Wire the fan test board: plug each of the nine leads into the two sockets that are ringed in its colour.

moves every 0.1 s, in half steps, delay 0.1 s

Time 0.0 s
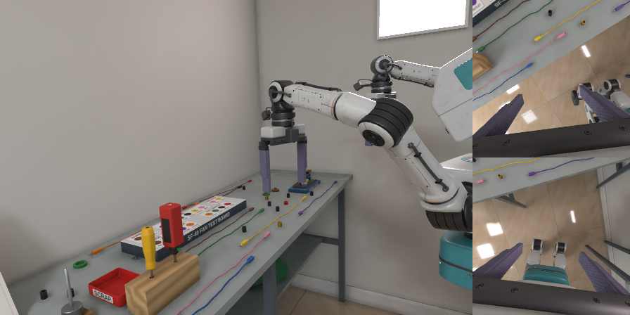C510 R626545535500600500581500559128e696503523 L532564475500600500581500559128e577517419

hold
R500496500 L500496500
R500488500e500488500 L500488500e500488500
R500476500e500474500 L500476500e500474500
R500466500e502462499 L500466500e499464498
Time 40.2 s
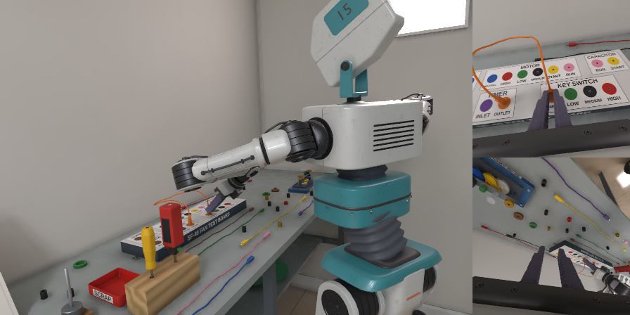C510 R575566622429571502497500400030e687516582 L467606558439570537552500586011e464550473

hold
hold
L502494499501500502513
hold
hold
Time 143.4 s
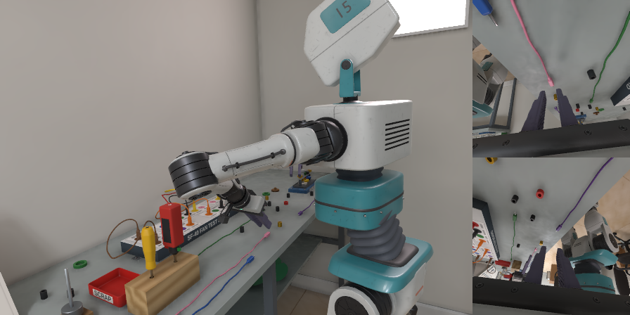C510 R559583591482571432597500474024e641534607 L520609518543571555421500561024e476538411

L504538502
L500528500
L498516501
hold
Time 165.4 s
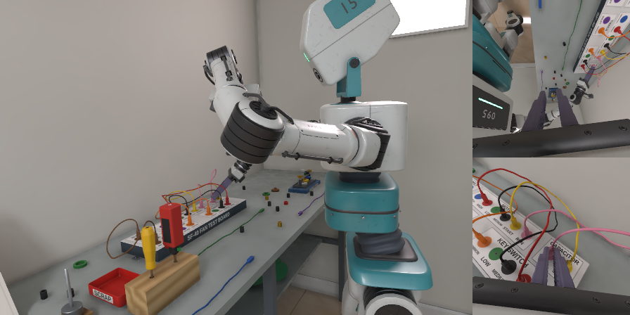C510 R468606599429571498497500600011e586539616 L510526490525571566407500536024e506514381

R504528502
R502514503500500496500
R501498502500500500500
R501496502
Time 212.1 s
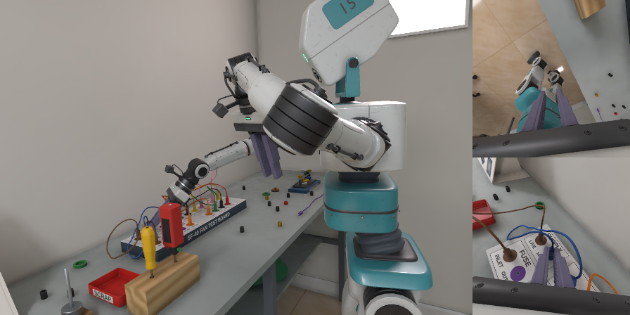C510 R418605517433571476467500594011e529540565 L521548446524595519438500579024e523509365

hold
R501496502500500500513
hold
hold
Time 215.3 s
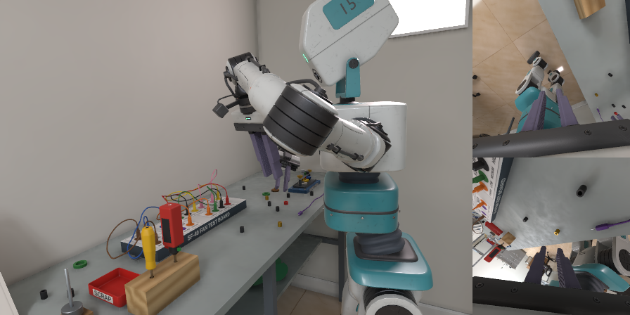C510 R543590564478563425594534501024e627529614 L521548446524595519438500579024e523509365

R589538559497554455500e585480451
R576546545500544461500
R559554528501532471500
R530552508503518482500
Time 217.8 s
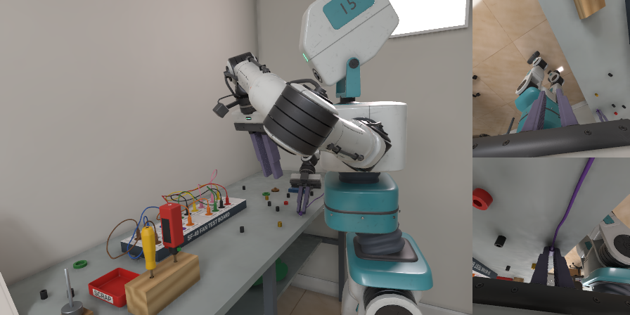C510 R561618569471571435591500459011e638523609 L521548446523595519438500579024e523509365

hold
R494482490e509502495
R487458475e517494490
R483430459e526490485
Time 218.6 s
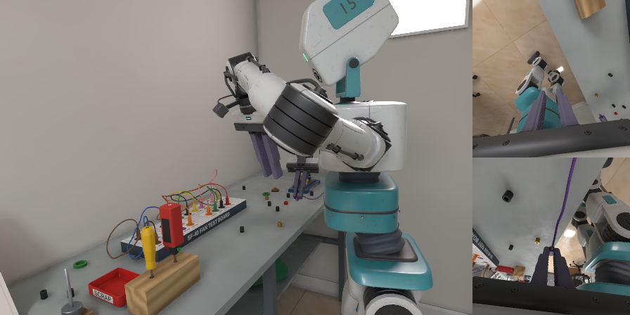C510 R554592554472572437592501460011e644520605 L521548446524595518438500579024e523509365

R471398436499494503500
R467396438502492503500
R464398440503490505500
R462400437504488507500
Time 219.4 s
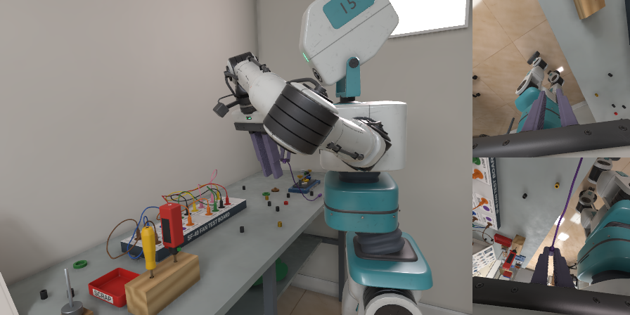C510 R538552528477576439597511477011e610528618 L521548446523595518438500579024e523509365

R419436434512480512500 L500500500500500500500
R407454439513478513500
R399472444514476515500
R391488451516474516500
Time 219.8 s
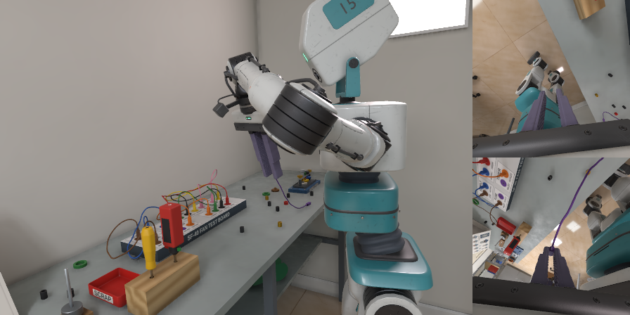C510 R520540514481580443598520495011e571521612 L521548446523596518438500579024e523509365

R385500459517474518500
R382510470519472519500
R380514479520470521500
R376520488522468524500
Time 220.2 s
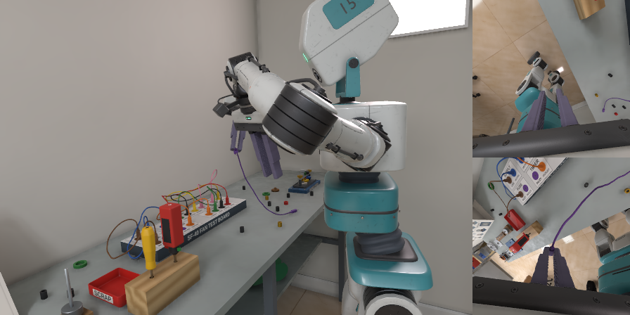C510 R495540506482585451593531520011e547517595 L521548446523596518438500579024e523509365

R376526495524464528500e449488430
R375530502527460530500e455490429
R376536507529458534500e460496429
R384546509532454537500e467502438
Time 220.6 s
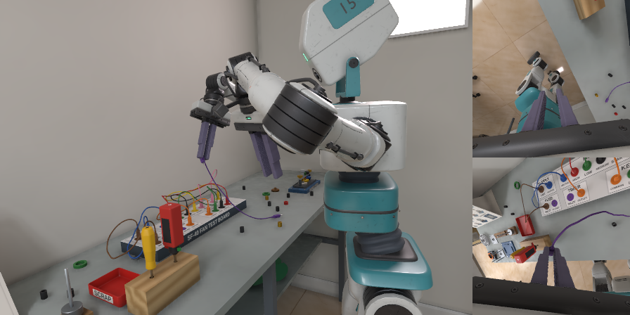C510 R464547505477590463572541555011e533515574 L521548446523596518438500579024e523509365

R394554510533452539500e477508451
R410560510534452541500
R427566506535452542500
R445572505535450542500
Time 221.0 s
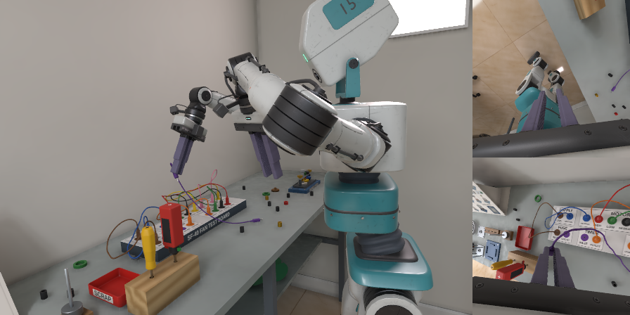C510 R444559506461589475534539586011e529518566 L521548446523595518438500579024e523509365

R461574505535450542500
R475574505533452543500
R483572503532452542500
R488580500531456540500e514540536 Le498500501
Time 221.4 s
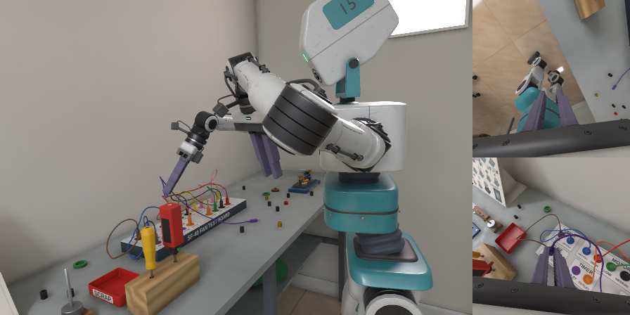C510 R438573506444580479494521598011e530525570 L521548446523595518438500579024e523509365

R490588499528462535500
R493590500518474522500
R495584503508488509500
R495564503
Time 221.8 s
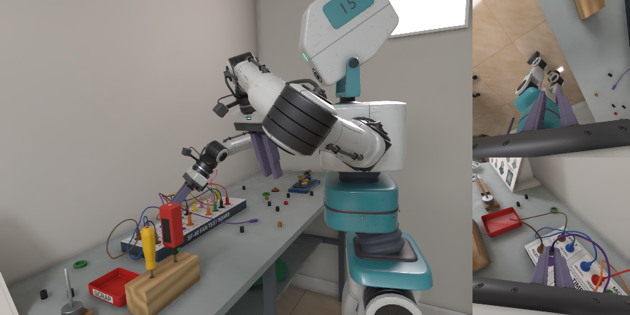C510 R436592506433571477468500595011e532535576 L521548446523595518438500579024e523509365

R497542502
R500522500
hold
hold
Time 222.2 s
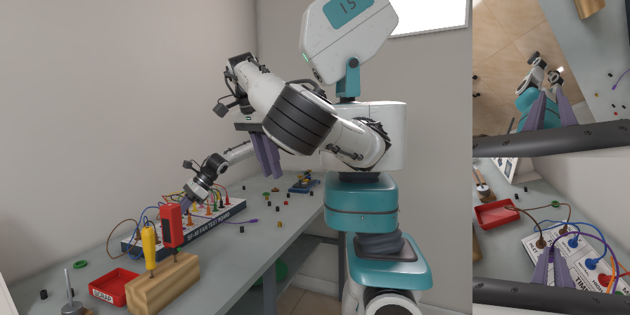C510 R436600506433571477467500595011e533541575 L521548446523595518438500579024e523509365

hold
R500504500
R501510502
R501514502
R498512501
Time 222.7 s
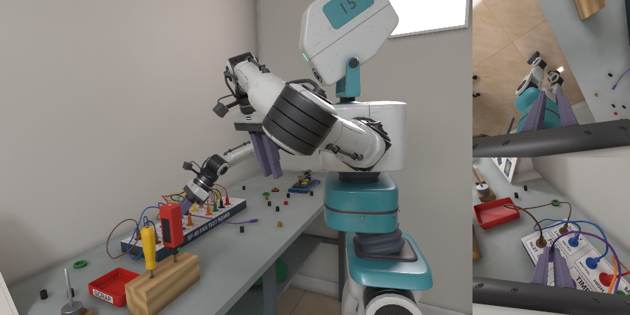C510 R436602506433571477467500595011e533542575 L521548446523595518438500579024e523509365

R500514500e499500498
R500514500 Le504494500
R500510500
hold
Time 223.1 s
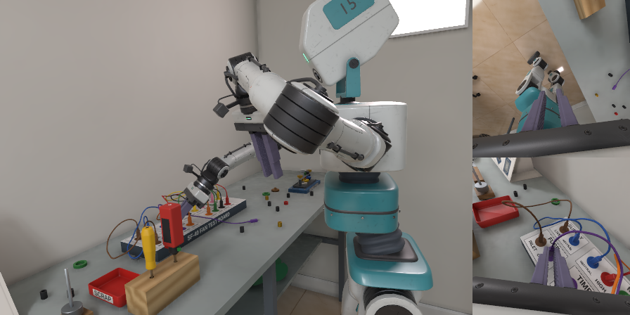C510 R436604506433570477467500595011e533543575 L521548446523596518438500579024e523508365

hold
hold
R500518500501500497500
R503528501501500495500
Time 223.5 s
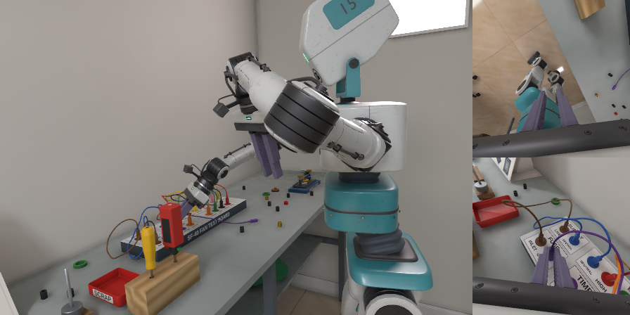C510 R436604506433571477467500595011e533543574 L521548446523595518438500579024e523508365

R503532501501500495500
R503538501
hold
R503528501
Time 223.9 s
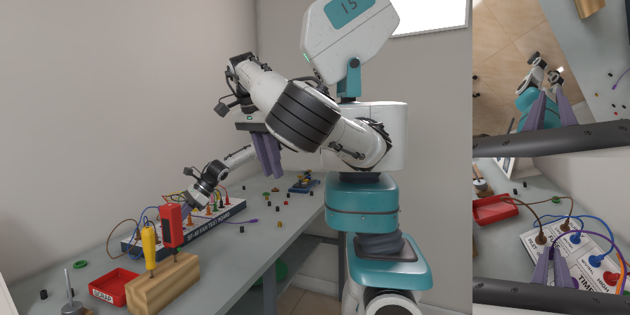C510 R436606506433570477467500594011e533544574 L522548446523596518438500579024e523508365

R503512501501500495500
R500498500501500497500
R500496500500500500500
hold
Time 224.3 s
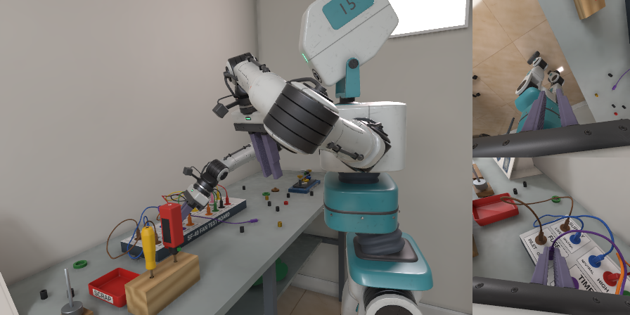C510 R436606506433571477467500594011e533544574 L521548446523595518438500579024e523508365

hold
hold
R500494500500500500513
hold
L502500499
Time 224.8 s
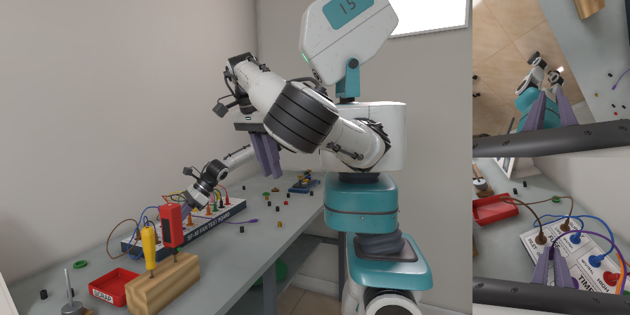C510 R436606506434571477467500594011e533544574 L521548446523595518438500579024e523508365

hold
hold
hold
hold
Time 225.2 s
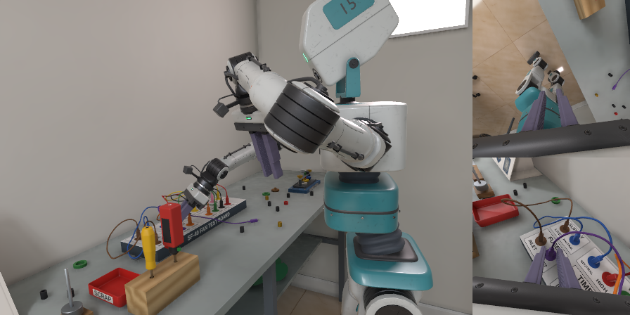C510 R436605506433571477467500594024e533544574 L521548446523595518438500579024e523508365

hold
R502502499
hold
R509492504 L498502513500500500514
R524476509 L496504533
R543454517 L493516558502496499500
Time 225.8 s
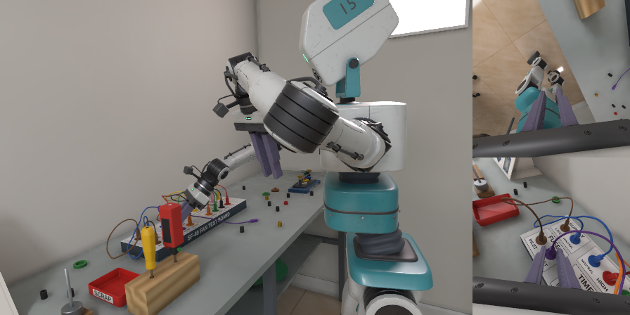C510 R437604507433571477467500594024e534543577 L521548448523595519438500579024e521507367

R558432523e525456553 L489532583503492498500
R570418531504504500500 L486544597507488496500
R576416534508506498500 L484552603510484494500
R573412540510508497500 L484554605512482493500
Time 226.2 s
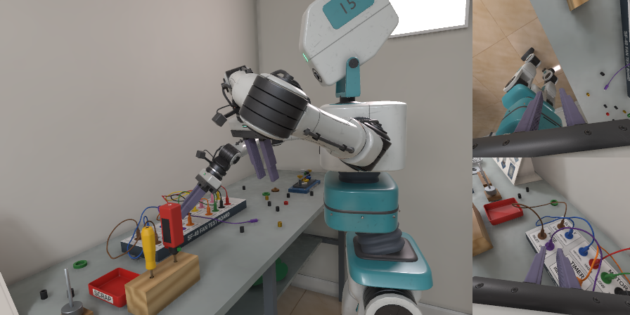C510 R451588513432571480469498595024e540533589 L518556467525594523433499574038e510504379

R565410550510508497500 L483554608514480492500e457504561
R553412561508506498500 L482552611514482492500e459506564
R541414573505506497500 L482548611514482492500e459514569
R532414581 L482548611515482491500e462524569
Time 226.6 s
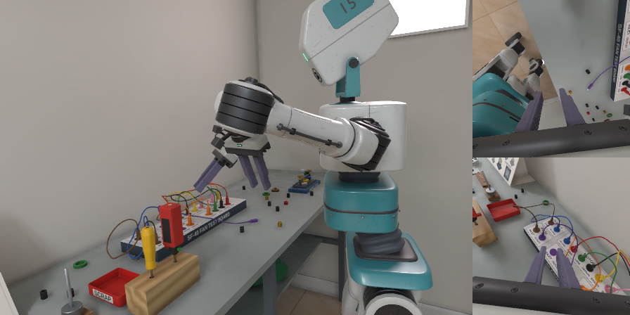C510 R463571523432573487474492596024e547524596 L515566487527591533425499566038e503505391

R529414583501502497500 L482548611516484492500e467528569
R529414583498500497500 L482548611516484492500e470532571
R529414583495496499500 L482548611517484490500e474536574
R528414581494494501500 L482550611517484490500e478546572
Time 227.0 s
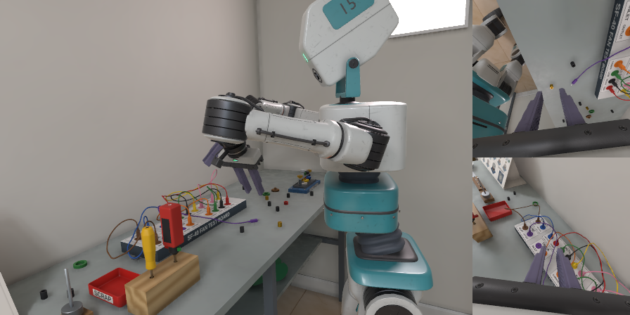C510 R470552541433574488475493597024e561516606 L511577512528585545417498556038e495511407

R526416578492492502500 L481550609517486490500e482560567
R522422568492492502500 L485554604517486490500e488564566
R519430559492492502500 L489564595517488490500e494566564
R517448548 L496570579512492493500
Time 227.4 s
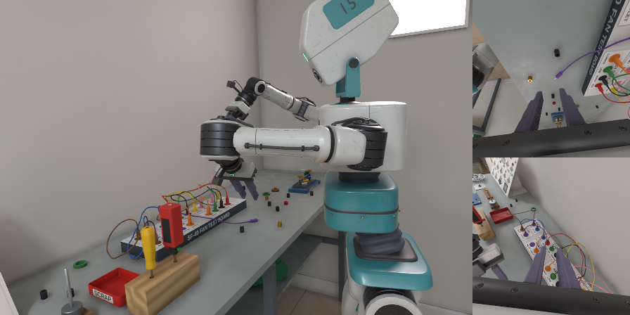C510 R476534558433572480470498595024e576515613 L508588536530576558412499547038e491523423

R514470538498498501500 L501568560508494498500
R509488527 L503558540504496500500
L504544523
L503528512
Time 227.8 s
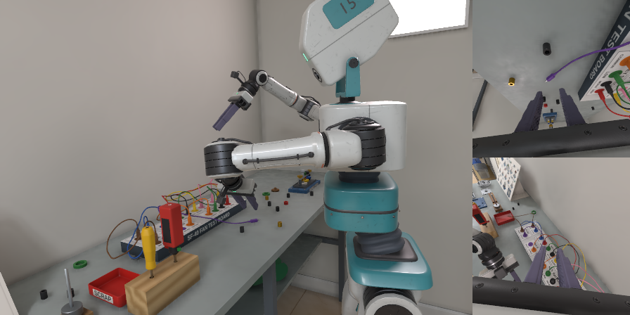C510 R479526567433571477467500594024e582515615 L509604550531571563410500544038e492537436

R499500498 L500512504
hold
hold
hold
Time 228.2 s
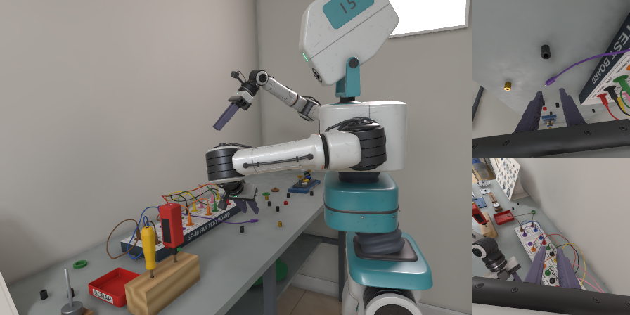C510 R479526567433571477467500594024e581515615 L509606551530571564410500543038e492537436

L506512517
L513526534
L511540531
L505546516
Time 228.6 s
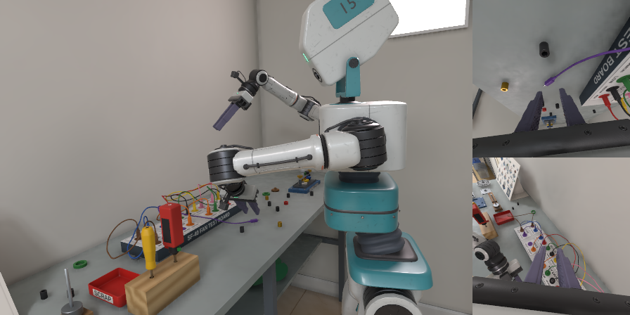C510 R479526567433571477467500594024e581515614 L510609555531571564410500543038e493540440

L501540506
L500528500
L500514500
hold
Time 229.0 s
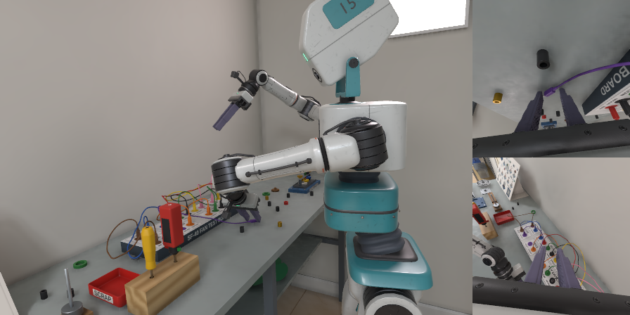C510 R479526567433571477467500594024e581515614 L511618557531571564410500543038e495546443

hold
L500504500500500500462
hold
hold
hold
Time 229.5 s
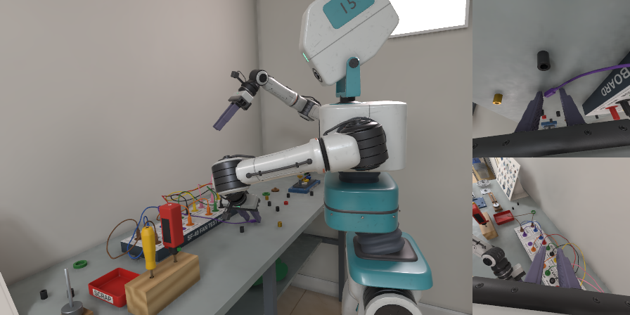C510 R479526567433571477467500594024e581515615 L511618557531570564410500543018e495546443

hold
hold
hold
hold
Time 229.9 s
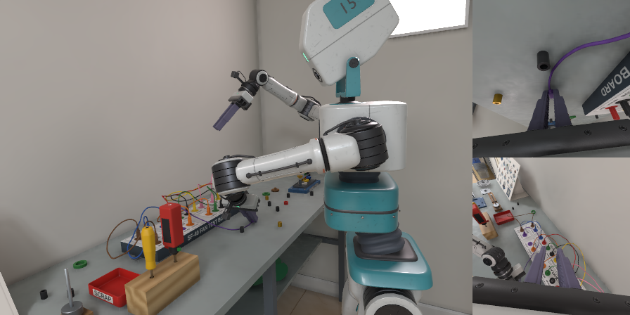C510 R479526567433571477467500594024e581515615 L511618557531570564410500543011e495546443

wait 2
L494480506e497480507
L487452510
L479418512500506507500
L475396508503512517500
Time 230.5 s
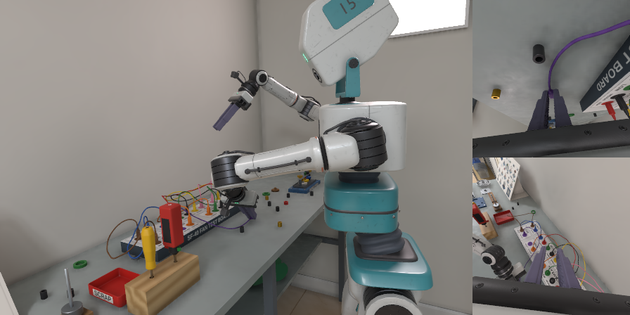C510 R479526567433571477467500594024e581515614 L509611559530571564410499544012e494539444

L473384505505522532500
L472382503507532547500e499408503
L472380500505538555500
L476380496503540556500
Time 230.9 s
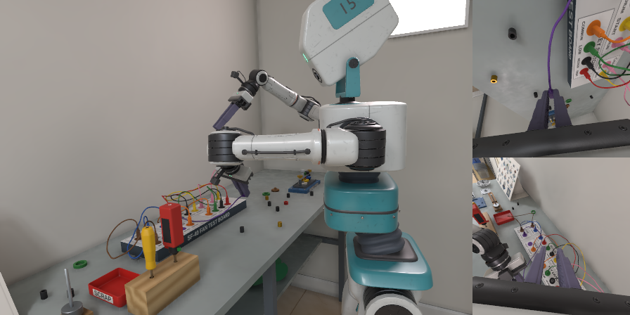C510 R479526567433571477467500594024e581515614 L503588560523575562421477557011e493525444

L476378491502538555500
L474380488501538553500e517422494
L466382483499538552500e519430493
L455384480498536550500e521438492
